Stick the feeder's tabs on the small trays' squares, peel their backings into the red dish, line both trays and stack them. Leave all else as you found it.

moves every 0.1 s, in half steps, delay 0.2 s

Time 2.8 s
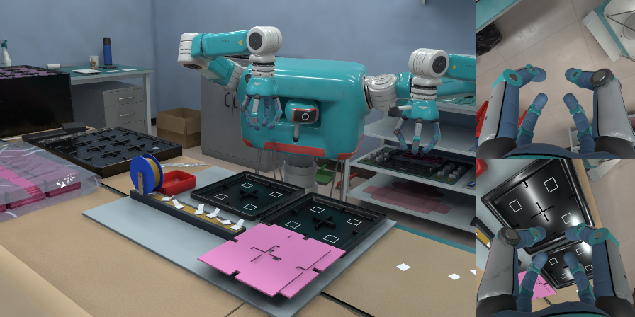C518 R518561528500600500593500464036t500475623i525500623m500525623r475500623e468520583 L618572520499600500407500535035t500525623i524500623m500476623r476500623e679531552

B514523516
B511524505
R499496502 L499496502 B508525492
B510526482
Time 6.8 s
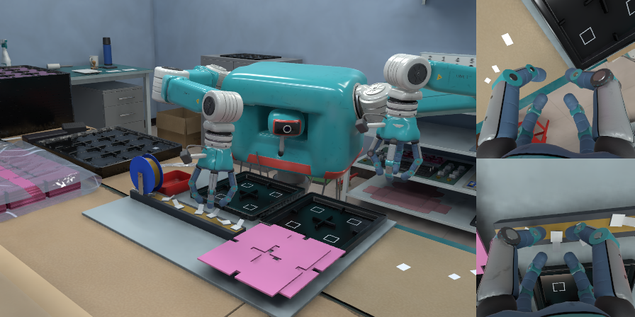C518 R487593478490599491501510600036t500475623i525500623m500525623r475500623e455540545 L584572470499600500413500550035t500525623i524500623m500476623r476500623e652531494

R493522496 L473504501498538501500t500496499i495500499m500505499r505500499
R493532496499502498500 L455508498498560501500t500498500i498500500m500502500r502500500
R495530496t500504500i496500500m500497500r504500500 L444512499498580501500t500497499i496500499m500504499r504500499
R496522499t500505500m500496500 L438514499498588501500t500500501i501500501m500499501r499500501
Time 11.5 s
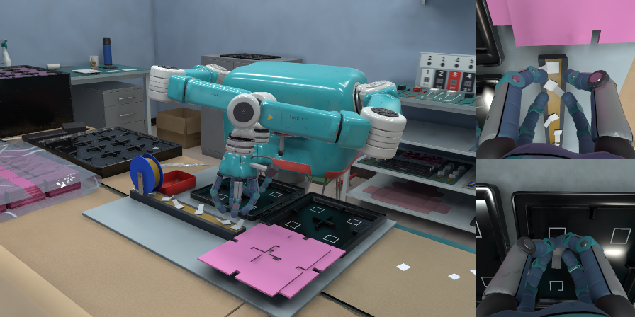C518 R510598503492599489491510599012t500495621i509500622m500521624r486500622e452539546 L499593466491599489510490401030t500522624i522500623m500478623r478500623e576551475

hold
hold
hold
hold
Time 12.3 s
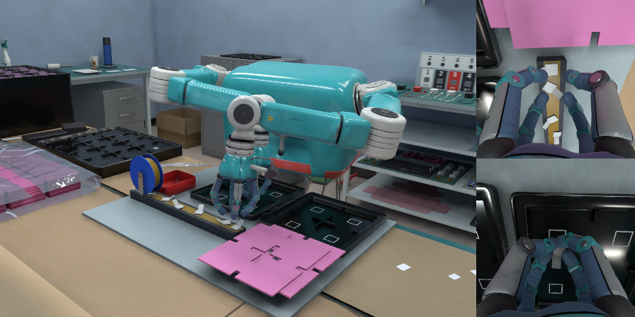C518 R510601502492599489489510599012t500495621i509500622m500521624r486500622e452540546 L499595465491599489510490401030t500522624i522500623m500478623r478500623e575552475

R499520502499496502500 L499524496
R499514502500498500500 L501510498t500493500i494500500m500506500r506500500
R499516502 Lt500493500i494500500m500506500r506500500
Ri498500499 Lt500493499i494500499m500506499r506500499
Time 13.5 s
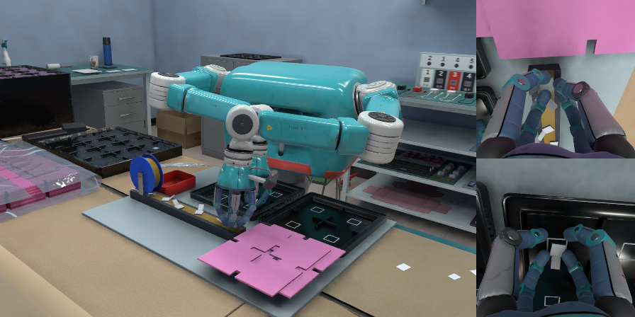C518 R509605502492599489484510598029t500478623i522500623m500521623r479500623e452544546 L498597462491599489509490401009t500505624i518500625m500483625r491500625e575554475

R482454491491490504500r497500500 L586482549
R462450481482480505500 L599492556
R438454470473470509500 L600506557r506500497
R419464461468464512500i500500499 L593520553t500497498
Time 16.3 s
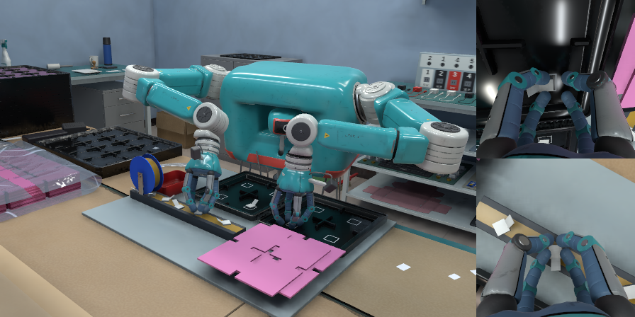C518 R479599480489585448443538573015t500489623i510500623m500517624r482500624e432541557 L532606478492599490510491401026t500520623i519500623m500481623r479500623e608558472

R529472576502526501500t500505500i495500500 L496464501500496500500t500504500i504500500m500496500r497500500
R540482602502534501500t500506500 L469472493505476497500
R545492616502538499500t500503498i495500497m500494498r506500498 L438480485508454494500t500503500
R544510618500538500500t500503496i494500495m500493497r506500497 L412482480511436489500
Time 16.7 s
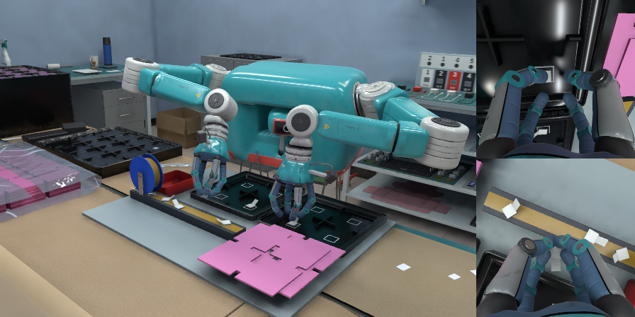C518 R483592492482585450453537580012t500492624i507500624m500518624r482500623e432536558 L531600478492599490513491401033t500524623i522500623m500477623r476500623e607555472

R542526611500538500500t500503496 L401480477512424487500t500499500r500500499
R532530586500530500500 L398478478508422486500
R523528558499522502500i495500497 L404480480505426483500r501500500e374460536
R512518530500512500500i495500498e520508487 L422484483502440486500e398458538
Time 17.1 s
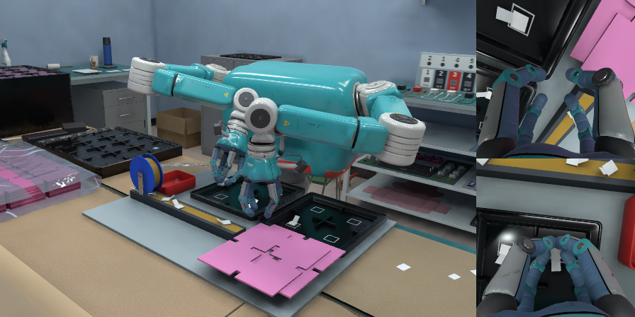C518 R492595516470585457477538590011t500493623i506500623m500518624r482500623e437535554 L512596473504600498559496419036t500525623i524500623m500475623r475500623e585554472

R506506510500504500500t500503499 L444486485500456492500
Ri496500498 L472492490499476496500
hold
Rt500503498
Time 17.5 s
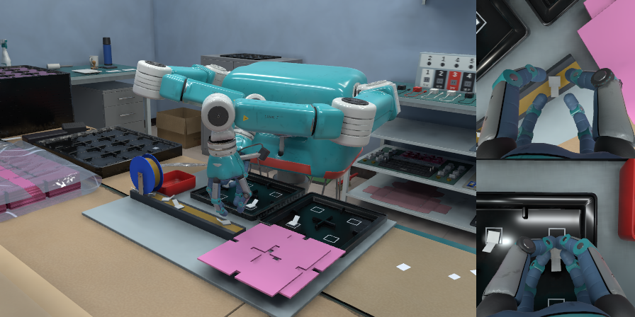C518 R494599522466584458484538591012t500493623i506500623m500517624r482500623e442537551 L496593470513599504586491449035t500524623i524500623m500475623r475500623e562547480

hold
Rt500502498
hold
hold
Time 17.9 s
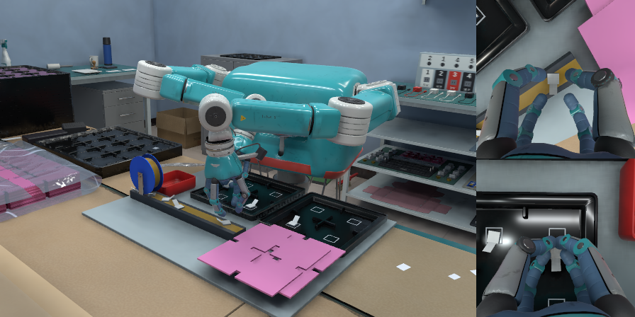C518 R494599522466584459484538591011t500493623i506500623m500517624r482500623e442537551 L496593469513599503586490450035t500524623i524500623m500475623r476500623e560547481

hold
hold
hold
Ri497500498
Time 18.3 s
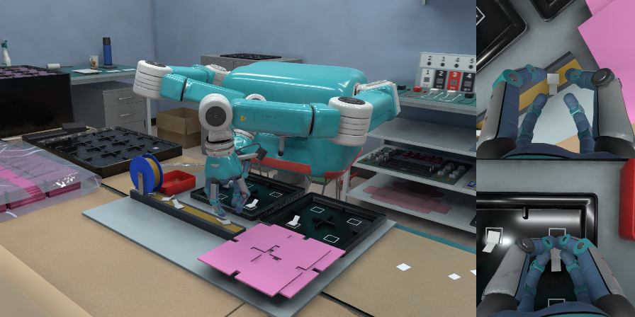C518 R494599522466584459484538591012t500492622i506500623m500517624r482500623e442537551 L496593469513599503586490450035t500524623i524500623m500475623r476500623e560547481

hold
Rt500502499
hold
hold
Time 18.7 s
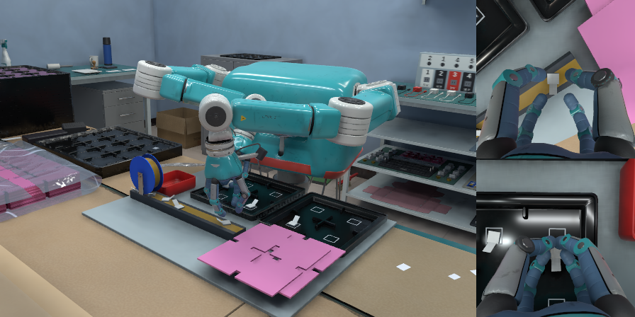C518 R494599522466584459484538591012t500492622i506500623m500517624r482500623e442537551 L496593469513599503586490450035t500524623i524500623m500475623r476500623e560547481

hold
hold
hold
hold
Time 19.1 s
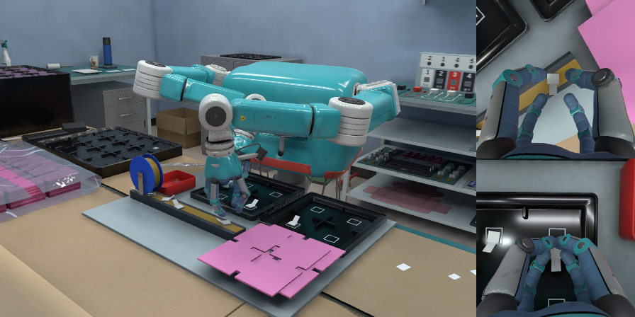C518 R494599522466584459484538591012t500492622i506500623m500517624r482500623e442537551 L496593469513599503586490450035t500524623i524500623m500475623r476500623e560547481

hold
hold
R488508490500504500500i497500498 L509522507
R476520481500506500500t500501498 L514544510t500497500i496500500m500504500r505500500
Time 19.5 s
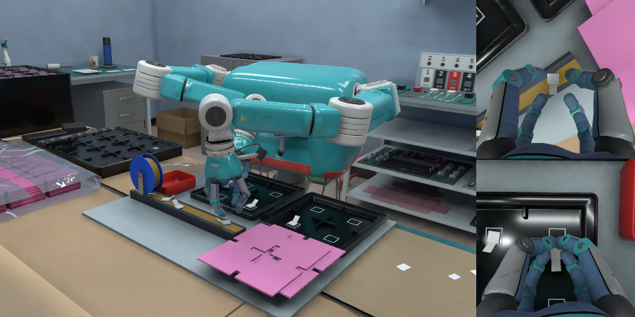C518 R494599522466584459484538591012t500492622i506500623m500517624r482500623e442537551 L496593469513599503586490450035t500524623i524500623m500475623r476500623e560547481

R480528482500506500500 L510536507t500496500i495500500m500505500
R490526491500506500500t500501499 L503512503t500496500r506500500
R497518497 L501502502t500496501i495500500m500505500r506500500
R499512502 Lt500496501i495500500m500505500r506500500
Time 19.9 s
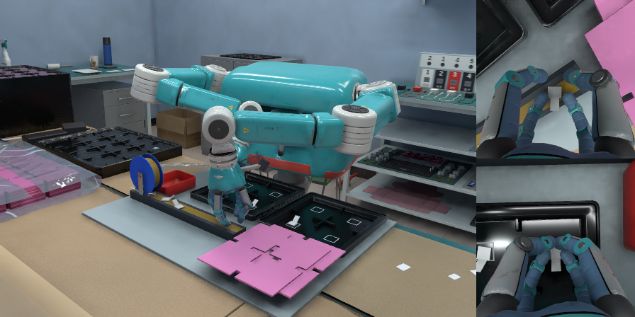C518 R490604518464585460488538592012t500492622i506500622m500517624r482500623e440540552 L498600471513599503586490450029t500521623i521500623m500478623r479500623e563551480

R499512502t500502499 Lt500495500i495500500m500505500r506500500
Ri498500499 L500496500t500494500i495500500m500505500r506500500
Rt500498500i502500500m500496499r504500499 L500492500t500494500i495500500m500501500r505500499
R499510502t500490501i511500501m500500499r501500500 L500484500t500495500i495500500r502500499
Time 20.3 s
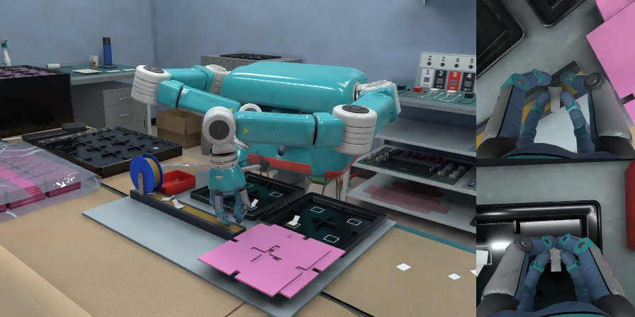C518 R490605518464584460488538592012t500492622i506500622m500517623r482500623e440541552 L498600471513599503586490450021t500516623i516500623m500482624r483500624e563551480

R499506502t500486501i516500501m500503500r498500500 L500470500t500494500i494500500
R499502502 L508462500500504500500t500494500i494500500
R499494502m500504501r497500501 L541466495502520501500t500494500i494500500m500501499r501500499
R501482502t500498500m500504501 L577474490501538502500t500494500i494500500e582476465
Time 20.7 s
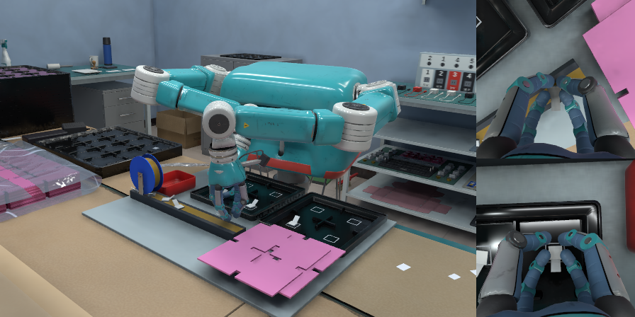C518 R489605518464584460489538592023t500481623i516500623m500518622r481500622e440541552 L498596471513599503586490450015t500510624i511500624m500481624r484500624e562550480

R502470501i501500500r497500501 L608482486499550502500t500498498i497500498m500505498r505500498e613470461
R502464501499504498500t500497500i504500500m500504500r495500500 L620486487499556502500t500496497i494500496m500509497r508500497e625480468
R497472497493522488500r496500500 L624496487502558501500e626494479
R492480492484544475500i503500500 L623502484501560498500e623498490
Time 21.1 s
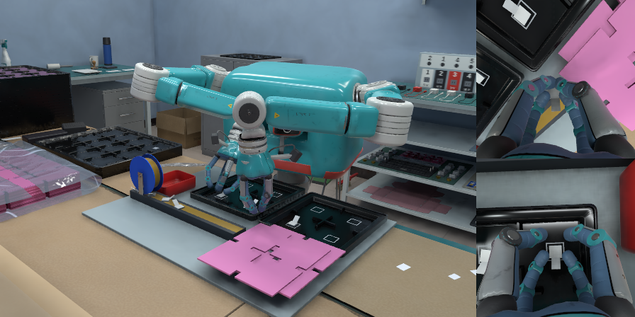C518 R489601518464585461489538592031t500478623i522500623m500522623r479500623e440539552 L516592468512599499567491426012t500506624i508500624m500481624r485500624e579545474

R491482489480562466500i501500500 L620514486501560498500e618498502
R489480487478572461500 L613522488501556498500
R489482487478578461500t500501500 L589526492501546498500t500497498
R487484486480578461500 L560522494499532498500
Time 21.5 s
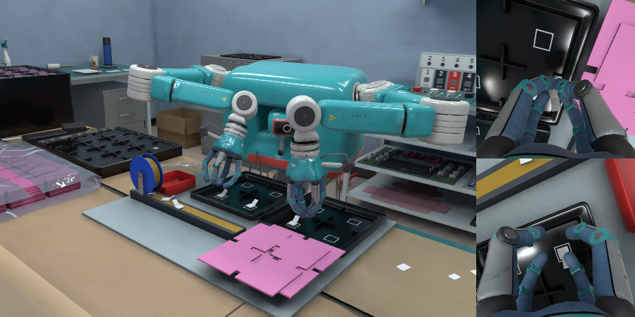C518 R488596516468587463530546583036t500475623i525500623m500524623r475500623e436540554 L543594465511599494528491404013t500506623i507500623m500480625r487500623e606543471

R486484484480578461500 L530510496499516498500t500498498i496500497m500510496
R486484484482580462500
R486484484483580462500
R486486482485580465500e490508508 Li496500498
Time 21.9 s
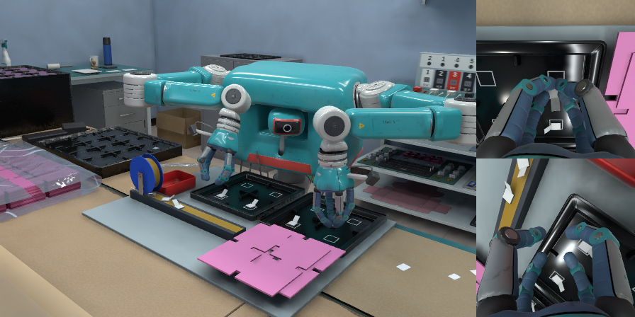C518 R485593512474591467582539541035t500476623i525500623m500524623r475500623e432545557 L554598463511599491508490401013t500506623i507500623m500480625r487500623e621544474

R486488482487582465500e490494508
R486490482487584465500e492502506
R484490481488584468500 Li496500498
R484494481490584468500
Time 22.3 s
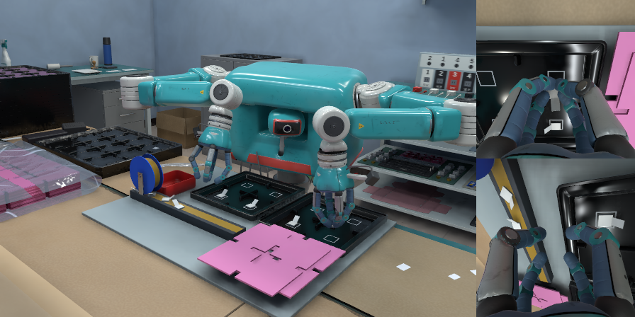C518 R482591508480594471597514480035t500476623i525500623m500524623r475500623e430547559 L554598463511599491508490401013t500506622i508500623m500480625r487500623e620544474

R484494481490584468500
R484496481492584469500 L501498502t500498499
R484498481494584469500
R484498481496584470500 Li497500498
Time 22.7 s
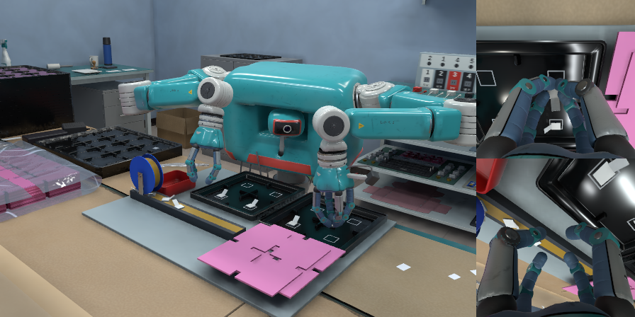C518 R479590504487596475566490426035t500476623i525500623m500524623r475500623e428551560 L554598463511599491509490401013t500506622i508500623m500480625r487500623e620544474

R484498481497586472500
R484500481499586473500
R484500481501586475500
R484500481503586476500e504510499
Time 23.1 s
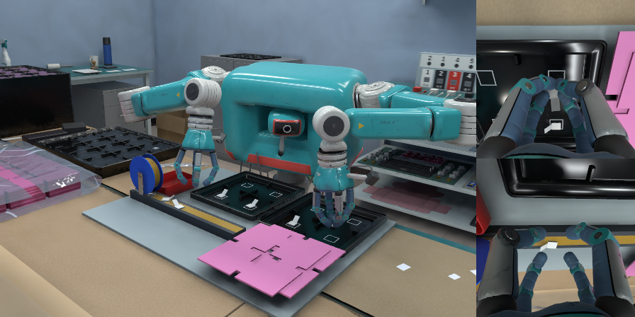C518 R475591499494598479505480402035t500476623i525500623m500524623r475500623e429556560 L554598463511599491509490401013t500506622i508500622m500480625r487500623e621544474

R484500481503588476500
R486502482504588476500 Lt500499499
R486504482506586479500
R484502481508586479500
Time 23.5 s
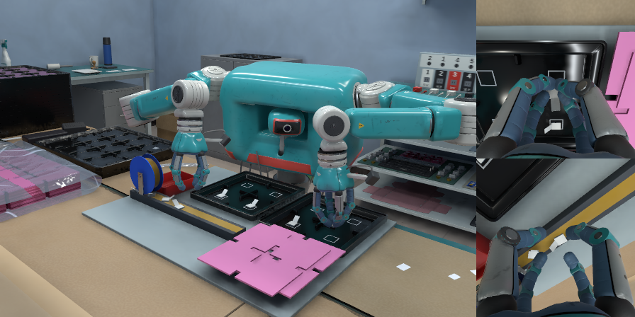C518 R472591495500599484440487421035t500476623i525500623m500524623r475500623e430559560 L554598463511599491509490401013t500506622i508500622m500480625r487500623e621544474

R484502483510586480500
R486504484509584482500 Lt500498499
R489504487508566488500
R494502492507546491500
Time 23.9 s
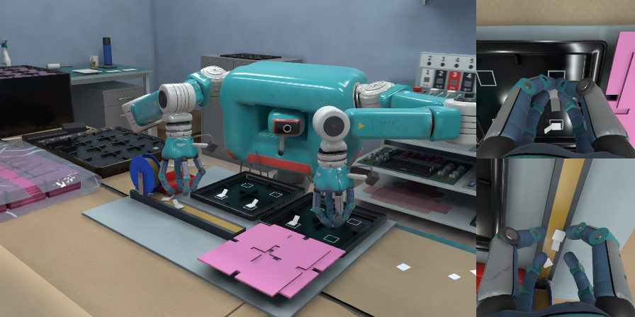C518 R468593491507599489404504474035t500476623i525500623m500524623r475500623e432562558 L554598463511599491509490401013t500507622i508500622m500480625r487500623e621544474

R497498497504524495500
hold
hold
R502498501499500502500
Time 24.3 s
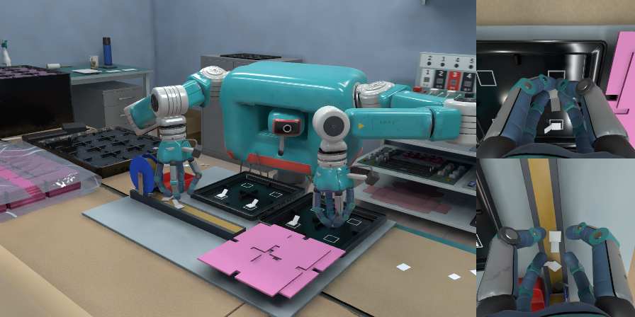C518 R467593489510599490401510503035t500476623i525500623m500524623r475500623e434564557 L554598463511599491509490401013t500506622i508500622m500480625r487500623e621544474

hold
hold
hold
Lt500499499
